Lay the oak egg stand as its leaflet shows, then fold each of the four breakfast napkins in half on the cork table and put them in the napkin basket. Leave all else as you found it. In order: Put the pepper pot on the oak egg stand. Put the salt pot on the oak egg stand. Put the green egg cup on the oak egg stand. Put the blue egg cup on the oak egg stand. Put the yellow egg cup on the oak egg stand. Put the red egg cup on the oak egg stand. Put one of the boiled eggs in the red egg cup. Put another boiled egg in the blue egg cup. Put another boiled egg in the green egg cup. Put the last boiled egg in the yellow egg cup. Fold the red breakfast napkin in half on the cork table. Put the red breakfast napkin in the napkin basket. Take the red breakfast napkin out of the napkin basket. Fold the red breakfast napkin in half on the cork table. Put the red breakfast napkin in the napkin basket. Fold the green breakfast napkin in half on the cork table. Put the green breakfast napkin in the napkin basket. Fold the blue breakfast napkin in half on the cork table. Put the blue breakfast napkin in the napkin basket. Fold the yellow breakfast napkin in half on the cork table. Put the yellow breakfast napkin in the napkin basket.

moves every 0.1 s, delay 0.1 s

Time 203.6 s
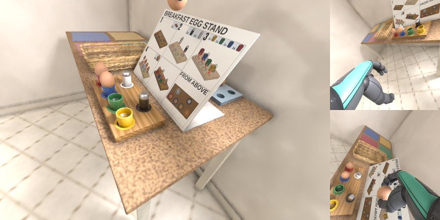C540 R500499339500600500485500599037t514520624i524571625m506573625r490543556l478541551e573498292 L392530257500600500493500400062t515492624i524415626m506415625r490459566l478461559e380537170 E482520

R461526490504511498500
R464530491505509497500
R467534492506508497500e476500503
R470536493506508497500e478494498
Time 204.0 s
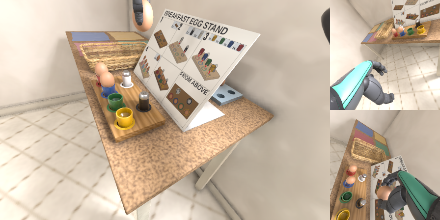C540 R484511336504600505501495600037t515520624i524571625m506573625r490543556l478541551e561497295 L392530258500600500493500400062t515492624i524415626m506415625r490459566l478461559e380537170 E482520

R473537494505509497500e475495498
R474538495506510497500e470502501
R475540495506510496500e468499497
R478541496505507497500e472500497
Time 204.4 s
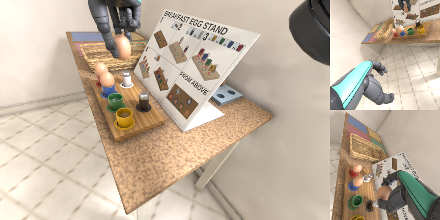C540 R472528334510599513515486598037t515520624i524571625m506573625r490543556l478541551e550496295 L392530258500600500493500400062t515492624i524415626m506415625r490459566l478461559e380537170 E482520

R483540497503504499500
R491538497501502500500
R497534499
R500526500
